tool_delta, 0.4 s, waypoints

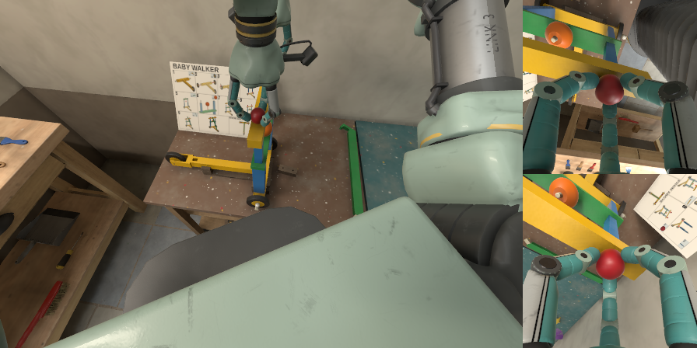R 24 299 537, 0 100 0, 7 0 100, 28, tips 0 -21 147, 20 11 147, -19 11 146. L -7 298 329, 0 100 -1, 62 -1 -78, 28, tips 0 22 147, 19 -11 147, -19 -11 147. Base. Camera 742, 0 86 51, 100 0 0

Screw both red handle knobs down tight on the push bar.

R500500500500500544485t500505497i492495496m509495496 L501500499501500540485t500495497i491505496m508505496 B500500500
